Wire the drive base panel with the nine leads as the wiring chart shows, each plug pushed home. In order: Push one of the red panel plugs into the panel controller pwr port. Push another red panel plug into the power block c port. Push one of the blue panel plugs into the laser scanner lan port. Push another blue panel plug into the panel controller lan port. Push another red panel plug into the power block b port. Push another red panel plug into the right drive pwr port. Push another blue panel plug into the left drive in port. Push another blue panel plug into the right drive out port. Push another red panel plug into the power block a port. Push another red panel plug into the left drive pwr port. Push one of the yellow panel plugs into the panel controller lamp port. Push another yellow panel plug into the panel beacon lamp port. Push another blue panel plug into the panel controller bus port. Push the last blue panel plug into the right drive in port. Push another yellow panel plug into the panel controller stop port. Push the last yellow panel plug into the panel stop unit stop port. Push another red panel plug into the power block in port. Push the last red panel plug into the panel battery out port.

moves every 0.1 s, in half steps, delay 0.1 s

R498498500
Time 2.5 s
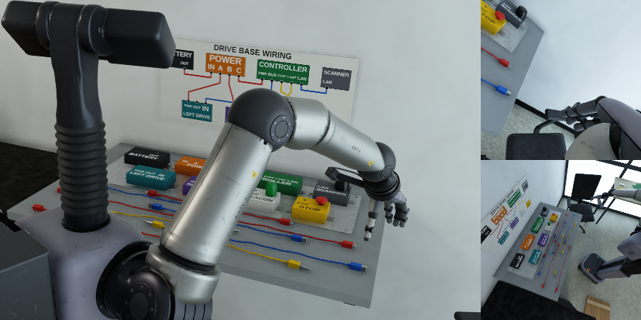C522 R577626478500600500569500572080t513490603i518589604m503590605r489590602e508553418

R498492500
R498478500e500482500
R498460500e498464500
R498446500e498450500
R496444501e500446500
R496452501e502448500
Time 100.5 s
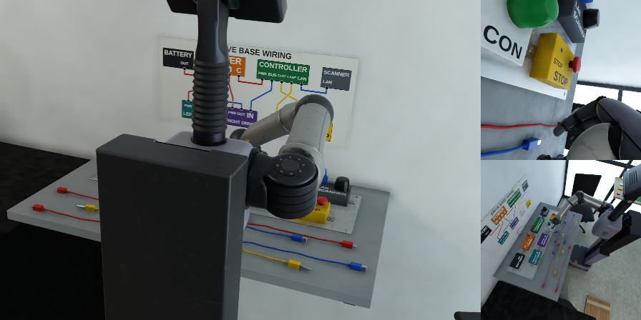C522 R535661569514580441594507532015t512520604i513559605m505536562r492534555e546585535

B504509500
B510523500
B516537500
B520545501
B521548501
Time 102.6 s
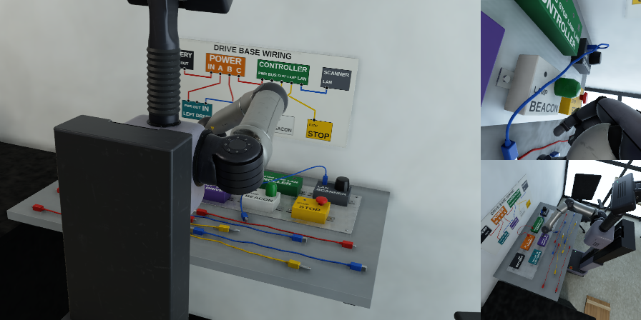C522 R510661592514580441594507532015t512520604i513559605m505536562r492534555e522585558

R504550471501502496500t501508498i501492498m500500499r500500499
R503560467t499498500i499502500m500500501r500500501
R503562467501502496500
R502556471t499496501i499504501
R503546478t500498501
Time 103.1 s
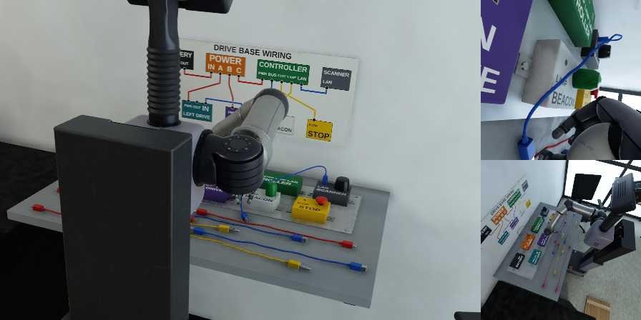C522 R511671587515579441595505531010t513523604i513556605m505536562r492534555e523590559

R501534485
R500522489
hold
hold
hold
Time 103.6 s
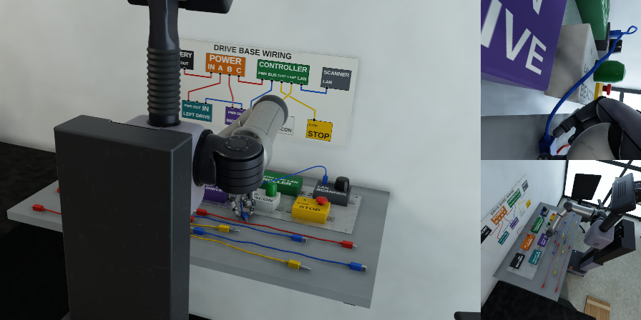C522 R512678584515579441595505531013t512521605i513557605m505536562r492534556e523593559

Rt500505500i500496500
Rt500506500i500495500
hold
Rt500505500i501495500
Rt500501500i500498500
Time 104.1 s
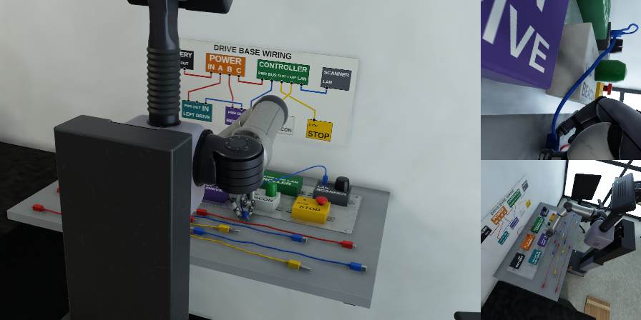C522 R512678584515579441595505531006t513526605i513553606m505536562r492534556e523593559

Rt501510497i502490497m500500499r500500499
Rt502519492i503482492m500500497r500500497
Rt503525489i504477489
Rm500500497
Ri504478490m500500497r500500498
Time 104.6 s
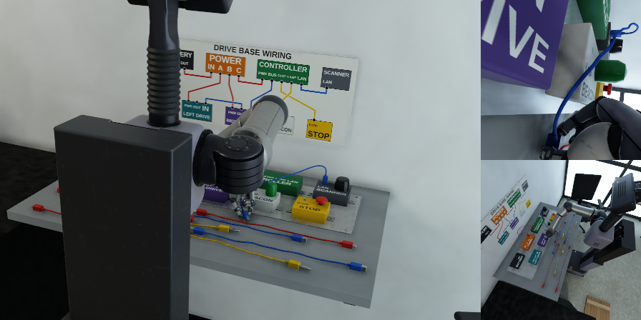C522 R512678584515579441595505531002t513529604i514551605m505537560r492534553e523593559

Rr500500498
Rm500500497r500500498
hold
Rm500500497r500500498
hold
hold
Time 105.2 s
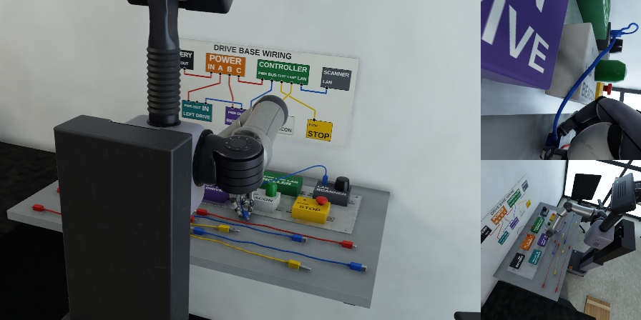C522 R512678584515579441595505531002t513529604i513551605m505537555r492534550e523593559

R500492500m500501498r500501498
R503480501
R508462504504502501500
R515444507510504503500
R528428513521508505500r500501499
R538418518532514507500
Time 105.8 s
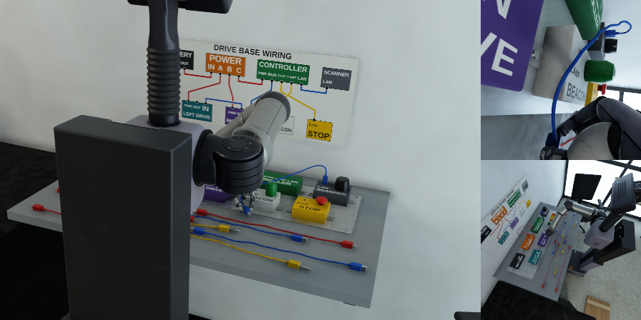C522 R513674584514581443595505530002t513529604i513551605m505538553r492535548e524590558

R549410523546520509500
R556408525555524510500
R560406525561526510500
R560406525565526509500
R558406526566528506500
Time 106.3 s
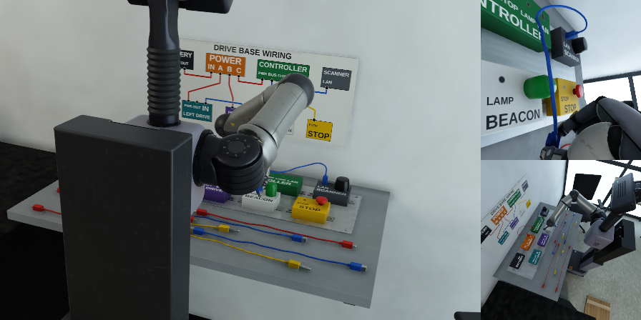C522 R524655591502596472598503517002t513529604i513551605m505538553r492536547e540572545

R558408526565528504500
R558410526564528500500
R556412526563528498500
R554420532564528496500
R552432539566528493500
